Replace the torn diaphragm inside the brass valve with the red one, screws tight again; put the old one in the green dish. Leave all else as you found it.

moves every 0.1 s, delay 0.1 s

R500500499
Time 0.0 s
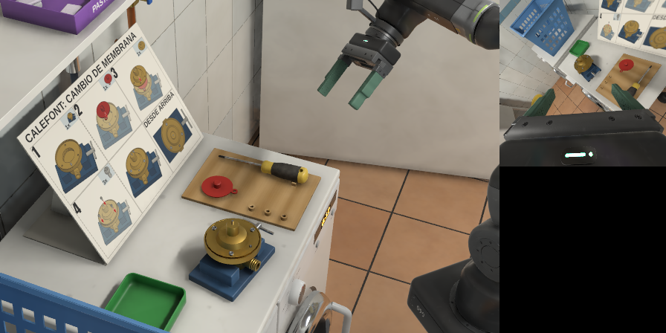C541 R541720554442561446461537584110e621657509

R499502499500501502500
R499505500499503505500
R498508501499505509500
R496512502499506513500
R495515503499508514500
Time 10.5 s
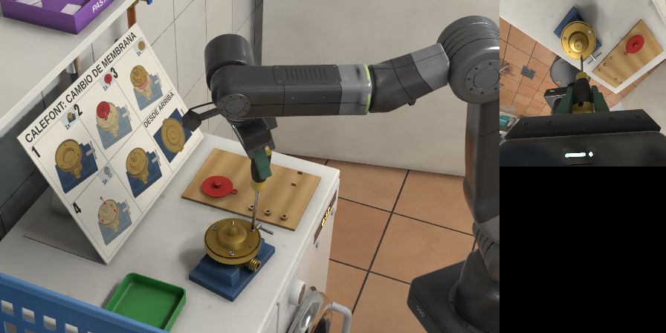C541 R506730517523597508465501594033e584664505

hold
R501502500500500500508
hold
R498501499499500504500
R496501498497500508500
R495501497496500511500
R495501497496500511500
R495501496496500512500
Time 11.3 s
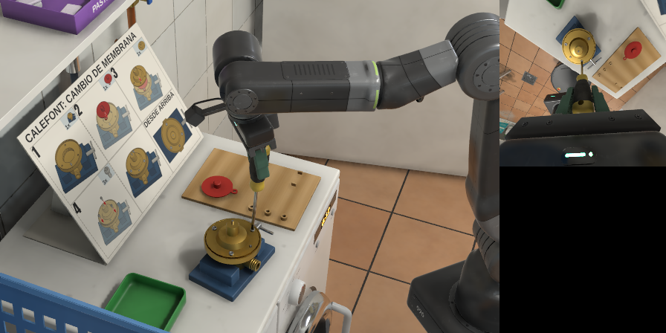C541 R505730516512599504465500594033e590662505

R495500497496500511500
R497500498
R499500499499500502500
hold
hold
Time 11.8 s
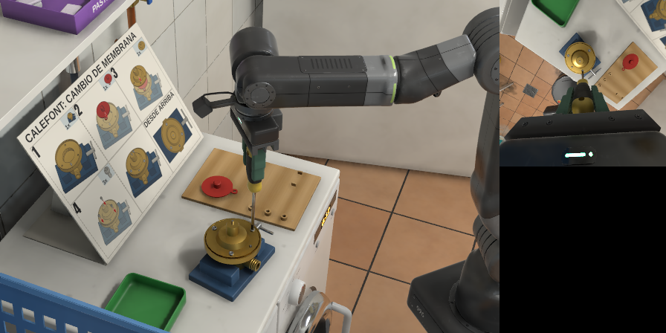C541 R503730516501600501465500594032e594661506

R501500499500500501490
hold
hold
hold
hold
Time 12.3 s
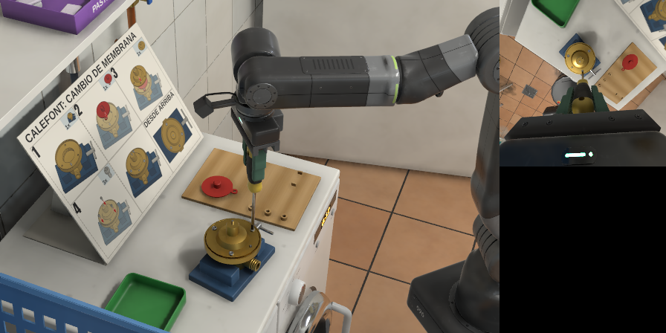C541 R503730515500600501465499594032e594661506

hold
hold
R501501500499477500500
R501502500499454500500
R501502500500446500500
R500502499500446500500
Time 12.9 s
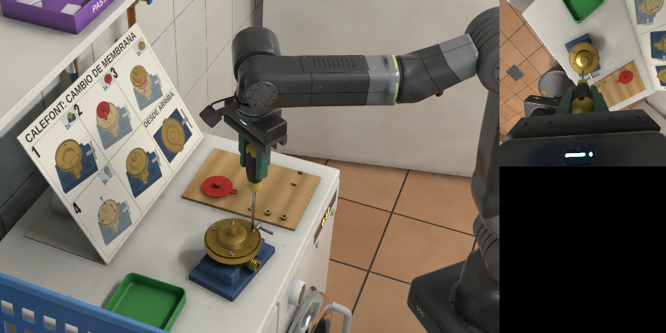C541 R503730516500600501422499563032e594661506

R500501499500446500500
R500501500500446500500
R501501500499445500500
R500501500499445500500
R501501499500446500500
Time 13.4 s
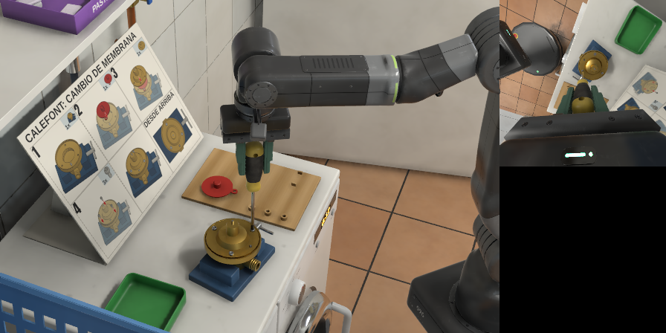C541 R503730516500600500406500466032e594661506

R501501499500446500500
R501501499500446500500
R500501499500446500500
R500501499500446500500
R501501499500449500500
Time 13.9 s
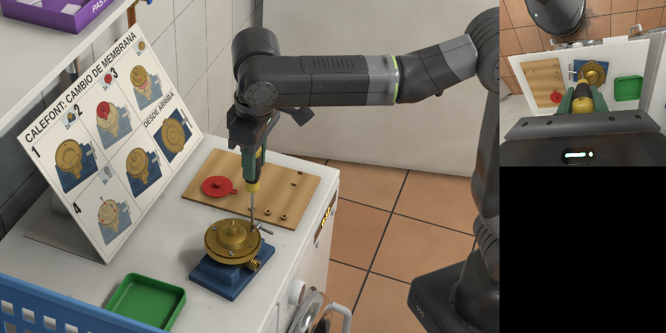C541 R503730515500600500489500401032e594661506

R501501499499468500500
hold
R501501499500498500500
R501501499
hold
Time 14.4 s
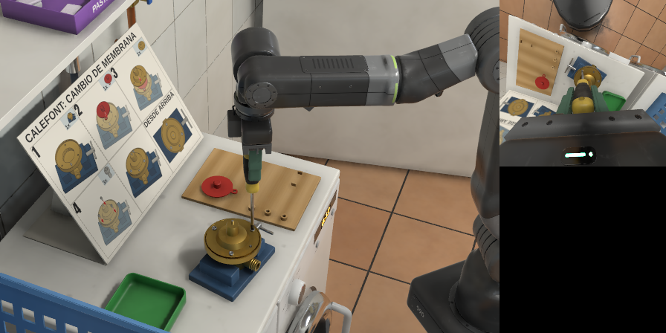C541 R503730515500600500508500400032e594661506

R500501500499497500500
R501501499499477500500
R501501499500456500500
R501501499500446500500
R501501499499444500500
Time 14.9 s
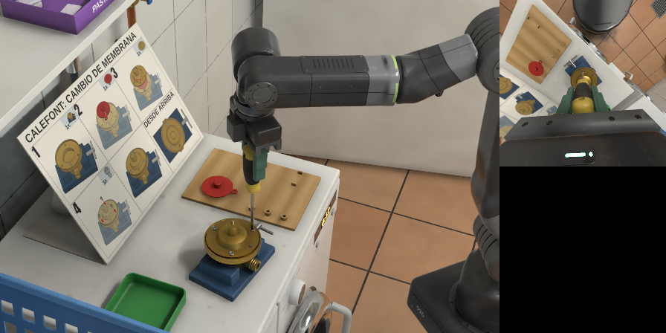C541 R503730515500600500559500419032e594661506

R501501499499444500500
R501501499500444500500
R501501499500444499500
R501501500499444499500
R501501500499444500500
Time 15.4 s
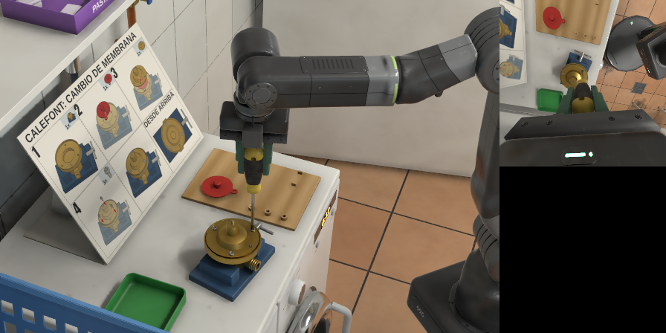C541 R503730516500600500599500511032e594661506

R501501499499444500500
R501501499500444500500
R501501499500444500500
R501501500500445500500
R501501500500448500500
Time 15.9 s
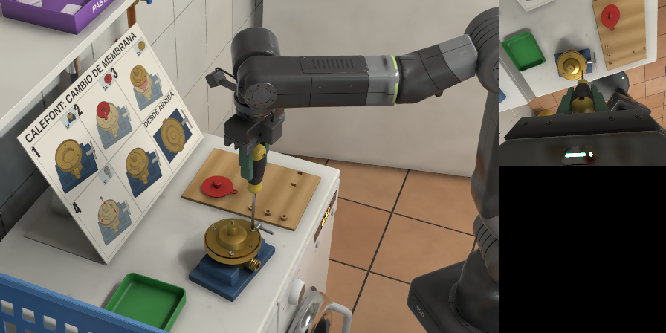C541 R503730516500600501530499595032e594661506

R501501500500467500500
hold
hold
hold
R500498500
R500495500500504499500
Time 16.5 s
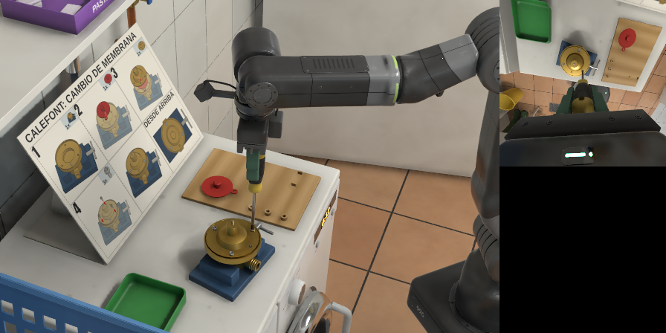C541 R503730516500600501512499599032e594661506

R501494500500525500500
R502497499500547501500
R502499499500557501500
R501499499500559500500
R501499500500559500500
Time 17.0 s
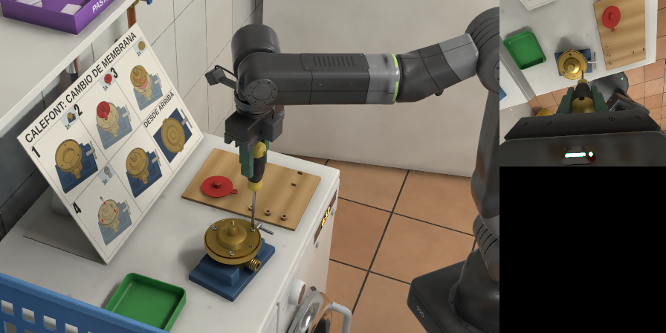C541 R503729515500600500573500568032e594661506

R501499500500559500500
R501499500500559500500
R501499499500559500500
R501500499500559500500
R501499499500559500500
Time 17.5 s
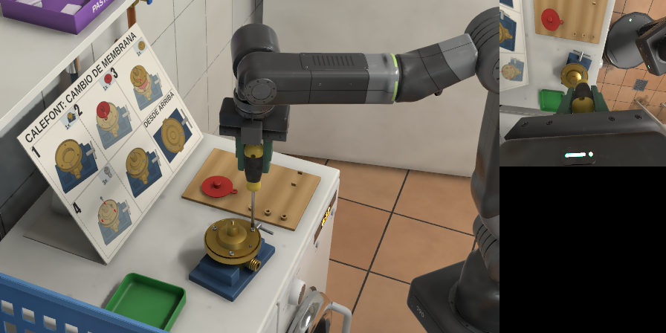C541 R503729515500600500593500464032e594661506

R501499500500560500500
R501499500500560500500
R501499500500559500500
R500499500500559500500
R500500500500559500500
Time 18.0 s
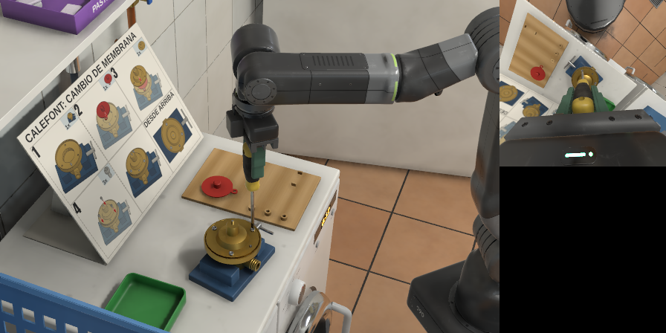C541 R503729515500600500508500400032e594661506

R501500500500559500500
R501499500500559501500
R501498500500559501500
R501499499500560500500
R501499500500560500500
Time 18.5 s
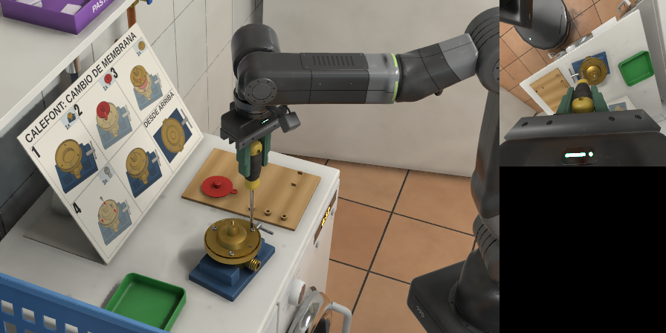C541 R503729515500600500414500449032e594661506

R501499500500559500500
R501500500500555500500
R501503500500534500500
R501506500500508500500
R502504500500477500500
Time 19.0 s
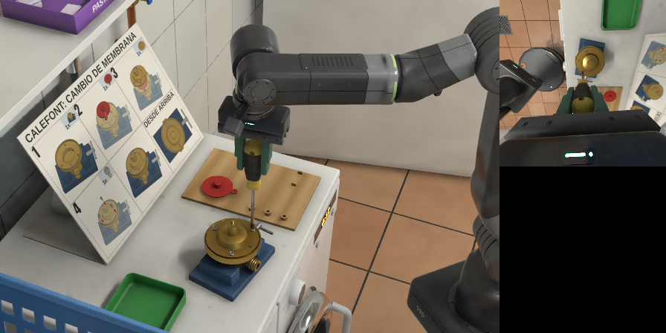C541 R502730516500600500405500532032e594661506

R501502499500453501500
R501501499500442500500
R500501499500440500500
R500501499500440500500
R501501499499440500500
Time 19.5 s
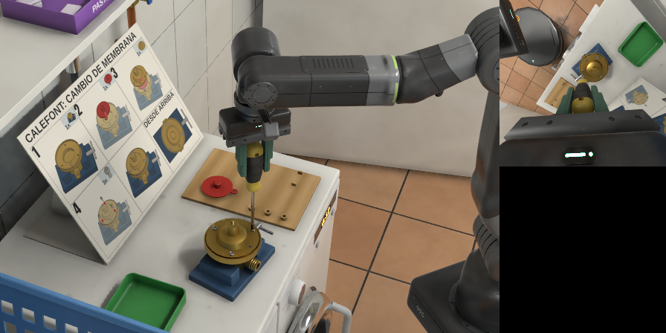C541 R503730515500600500416500445032e594661506

R501501499499440500500
R501501499499439500500
R501501499500439500500
R501501499500440500500
R501501499499440500500
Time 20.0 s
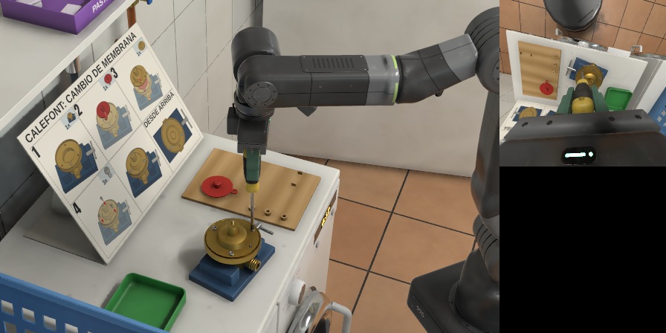C541 R503730515500600500513500401032e594661506

R501501500499440500500
R501501499499439500500
R501501499500439500500
R501501499500440500500
R501501500499440500500
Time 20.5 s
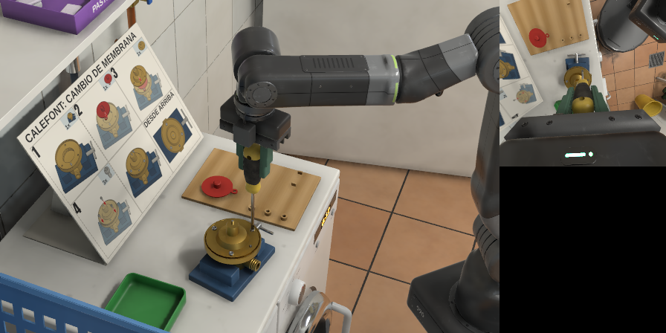C541 R503730515500600500595500469032e594661506

R500501500499440500500
R500501499500440500500
R501501499500439500500
R501501499500439500500
R501501500499440500500
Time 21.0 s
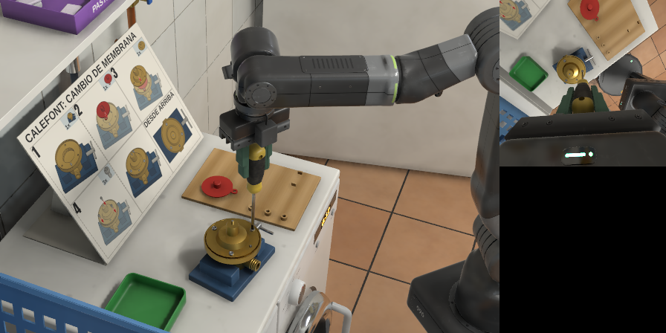C541 R503730516500600501569500572032e594661506

R500501500499444500500
R500501500500464500500
R501501499
R501501499500497500500
hold
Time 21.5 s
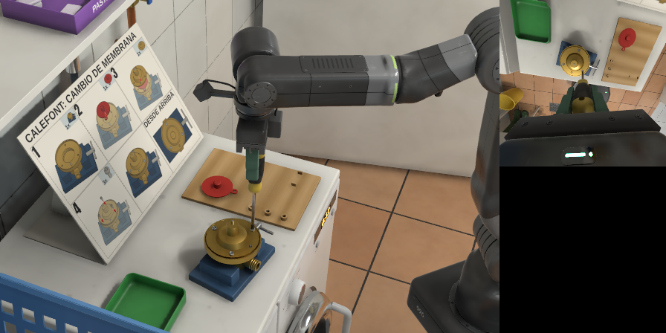C541 R503730516500600501512499599032e594661506

hold
R501498500
R501495500500504500500
R501494500500525500500
R501497500500547500500
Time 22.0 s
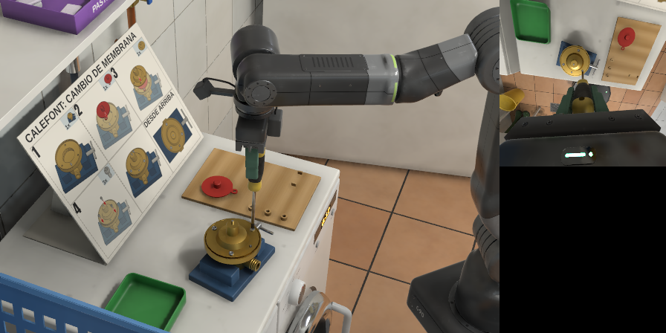C541 R503729516500600500537499593032e594661506

R501499500500557500500
R501499499500559500500
R501499499500559500500
R501499499500559500500
R501499500500559500500
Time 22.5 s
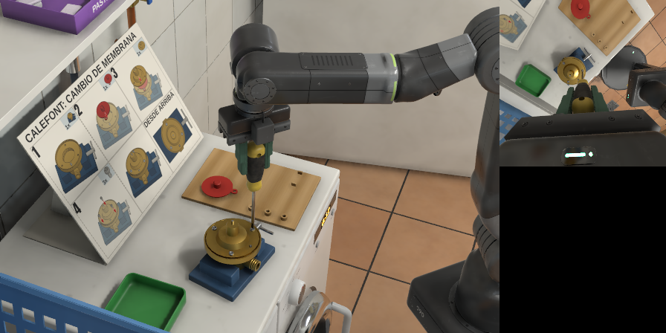C541 R503729515501600500598499519032e594661506

R501499500501559500500
R501499499501559500500
R501500499500559500500
R501499500500560500500
R501499500500560500500
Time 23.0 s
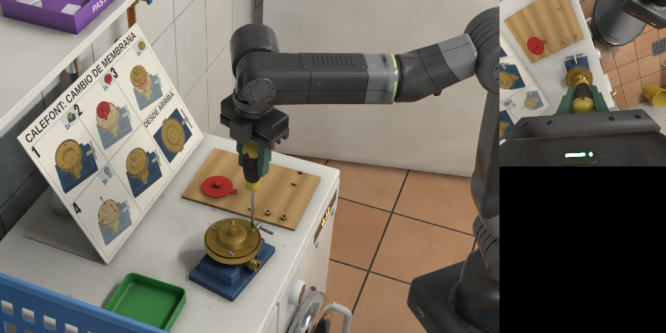C541 R503729515501600500560499420032e594661506

R501499499500559500500
R501499499500559500500
R501499500500559500500
R501499500500559501500
R501499500500560501500
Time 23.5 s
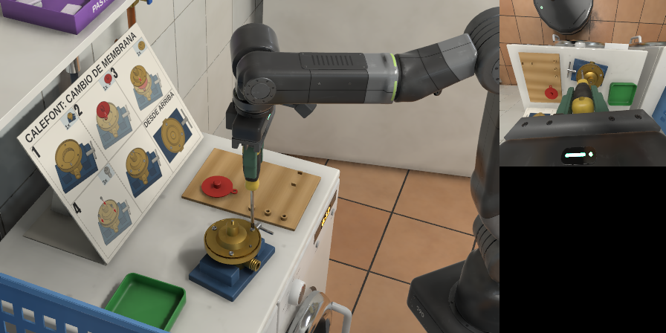C541 R503729515500600499454499411032e594661506

R501499500500560500500
R501500500500559500500
R500500500500559500500
R501499500500559500500
R501500500500555500500
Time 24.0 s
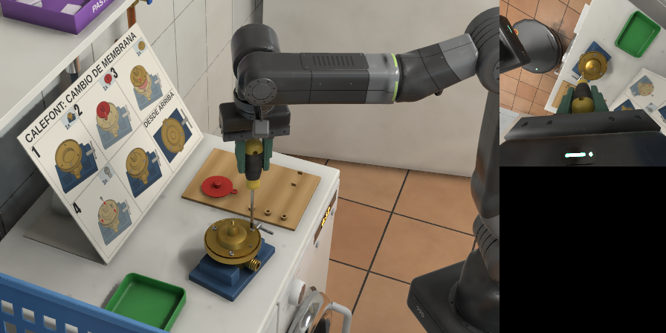C541 R502729515500600500400500503032e594661506

R501503500500534500500
R501505500500508500500
R501504500500477500500
R501502499500453500500
R501502499500443500500
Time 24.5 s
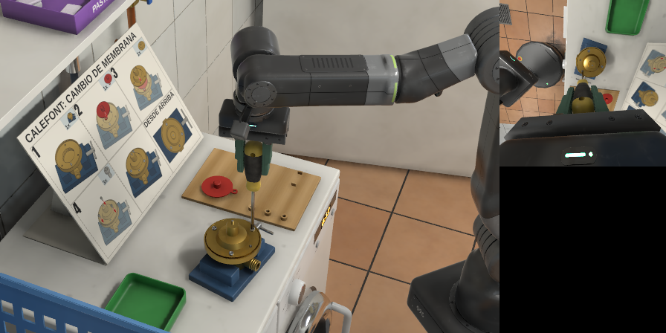C541 R503730515500600500400500497032e594661506

R501501499500441500500
R501501500500440500500
R501501500500440500500
R501501500500440500500
R500501499500440500500
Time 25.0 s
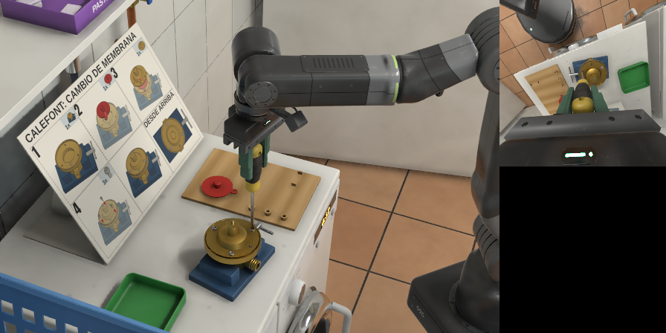C541 R503730515500600500459500409032e594661506

R500501499500440500500
R501501500500440500500
R501501500499440500500
R501501500499440500500
R501501499500440500500
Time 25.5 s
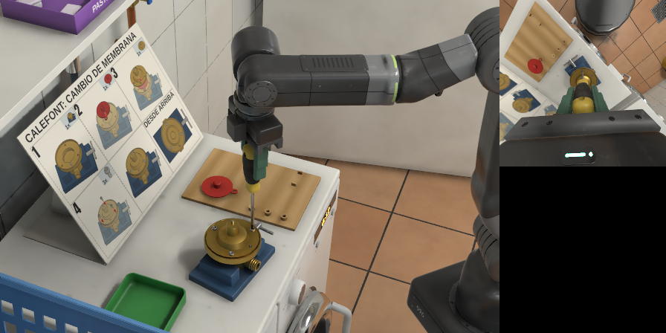C541 R503730516500600500564500423032e594661506

R501501499500440500500
R501501499499440500500
R501501500499440500500
R501501500499440500500
R501501499500441500500
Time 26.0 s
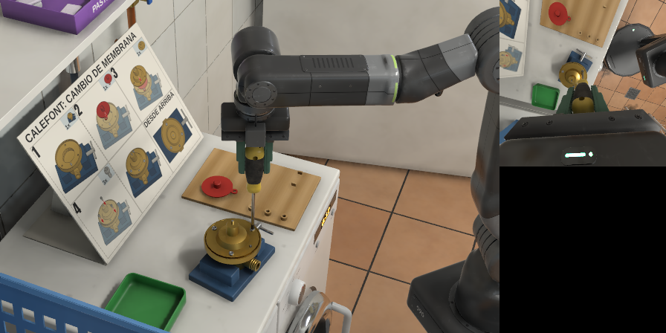C541 R503730516500600500594500535032e594661506

R500501499500441500500
R500501500499440500500
R500501500499440500500
R501501499500444500500
R501501499500465500500
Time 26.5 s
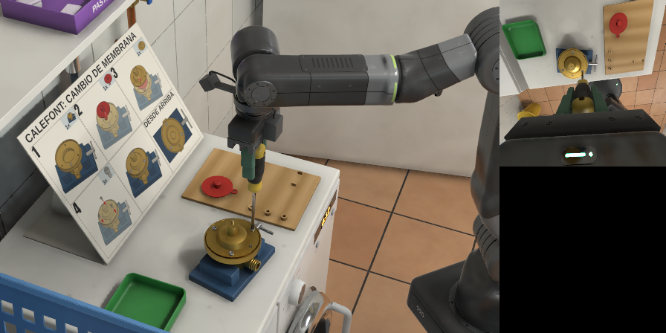C541 R503730516500600501522499597032e594661506

R501501500499487500500
hold
hold
R501498499
R501495499500504500500
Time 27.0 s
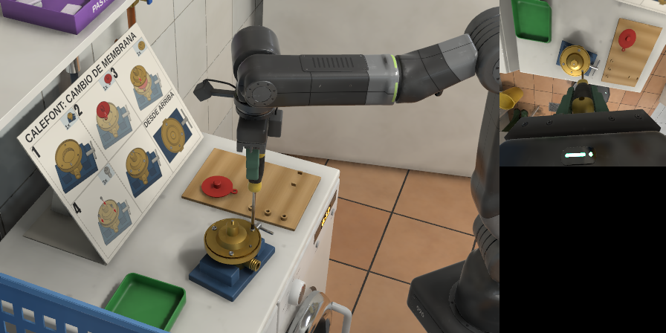C541 R503729516500600500512500599032e594661506

R501494499500525500500
R501497500500548500500
R501499500500557500500
R501499500500559500500
R501499499500559500500
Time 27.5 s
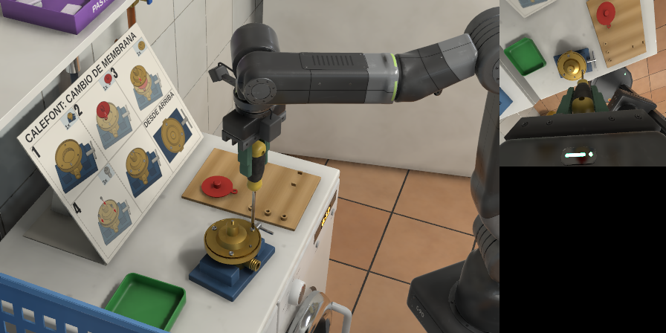C541 R503728516500600500580500560032e594661506

R501499499500559500500
R501499499500559500500
R502499500500559500500
R501499500500559500500
R501499499500560500500
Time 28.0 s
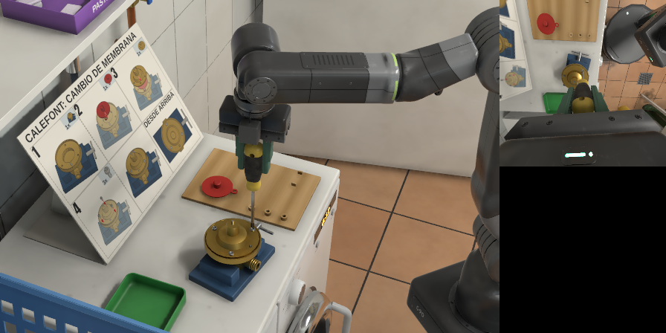C541 R503728515500600500589500454032e594661506

R501500499500560500500
R501499500500559500500
R501499500500559500500
R500499499500559500500
R500499499500559500500
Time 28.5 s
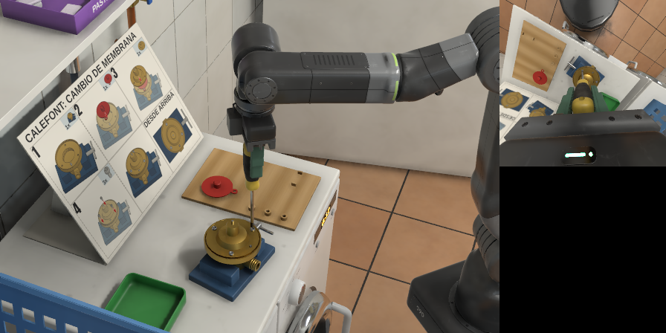C541 R503728515500600500497500400032e594661506

R501500500500560500500
R501500500500560500500
R501499500500559500500
R501499500500559500500
R501499500500559501500
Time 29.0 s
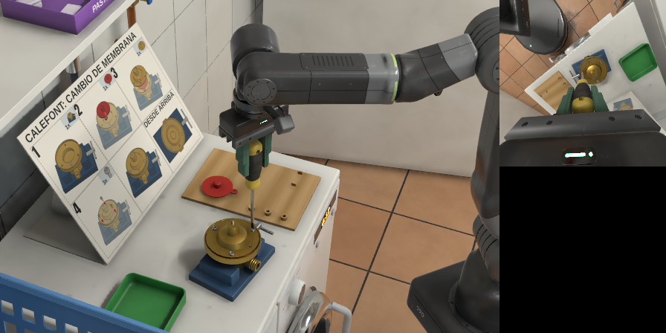C541 R503729515500600500409500459032e594661506

R501499500500559501500
R501499500500555500500
R501503500500535500500
R501506500500508500500
R501504500500477500500
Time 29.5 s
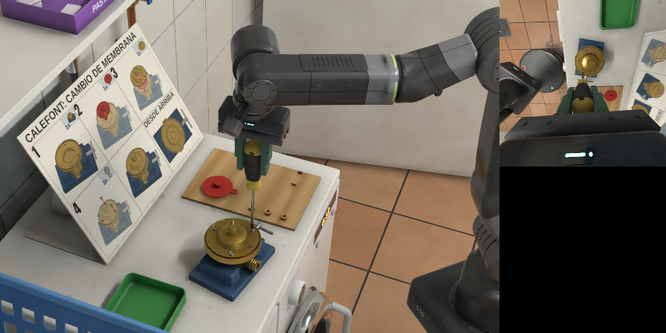C541 R503730515500600500405500531032e594661506

R501502500500453500500
R501501500500442500500
R501501499500440500500
R501501499500440500500
R500501499500440500500
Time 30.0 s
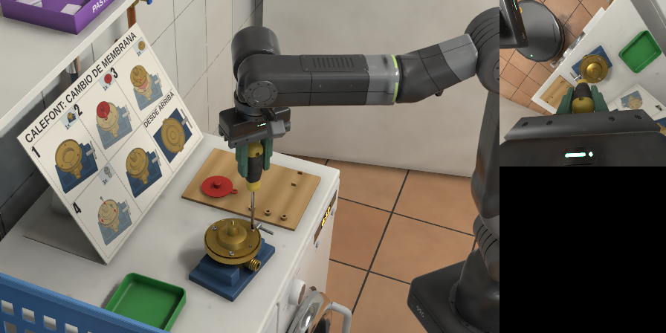C541 R503730515500600500431500428032e594661506

R501501500500440500500
R501501500500440500500
R501501500500439500500
R501501499500439500500
R501501499500440500500
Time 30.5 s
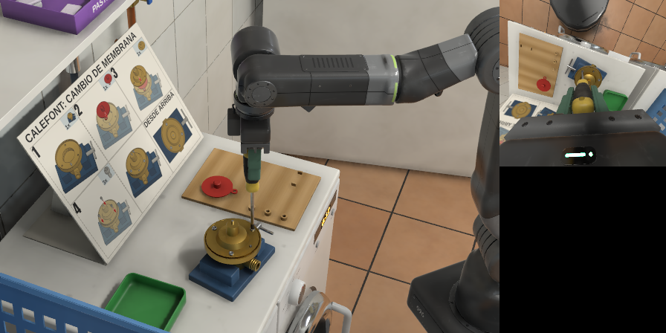C541 R503730515500600500524500403032e594661506

R501501499499440500500
R501501500499440500500
R501501500499440500500
R501501500499440500500
R501501499500439500500
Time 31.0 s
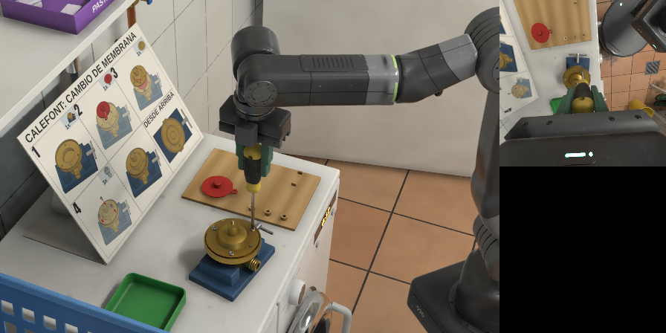C541 R503730516500600500598500479032e594661506

R501501499500439500500
R501501499499440500500
R501501500499440500500
R501501500499440500500
R500501499500440500500
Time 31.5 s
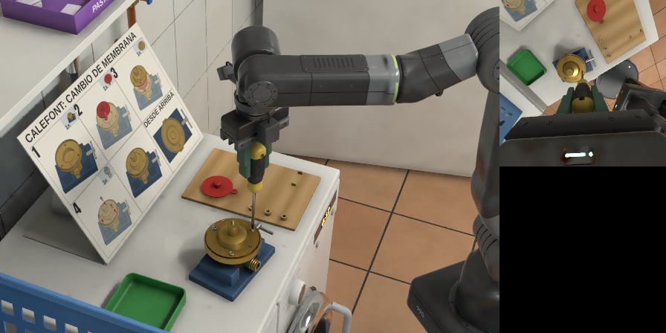C541 R503730516500600500561500579032e594661506

R500501499500444499500
R501501499500464500500
R501501500499487500500
R501501500499497500500
hold
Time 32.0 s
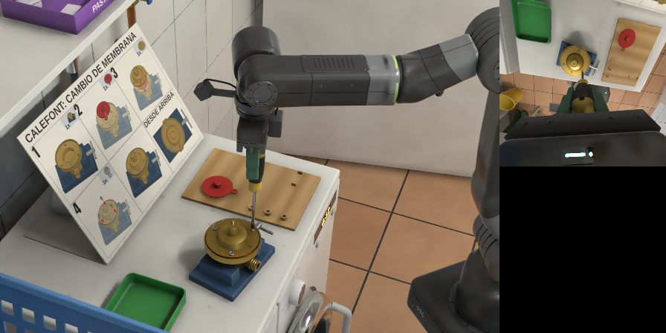C541 R503730516500600500512500599032e594661506

hold
R501498499
R501495499500504500500
R501494500500525500500
R501497500500547500500
R501499500500557500500
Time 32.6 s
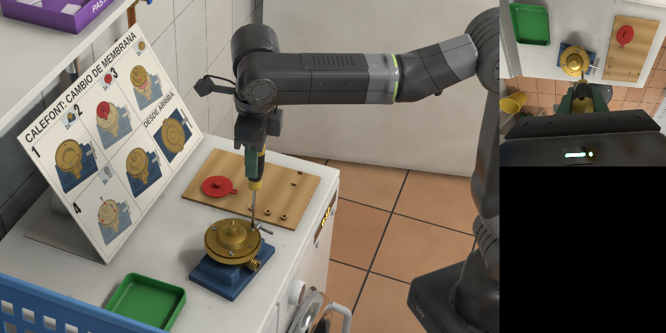C541 R503728516500600500537500593032e594661506

R501499499500559500500
R502499499500559500500
R502499499500559500500
R501499500500559500500
R501499500500559500500
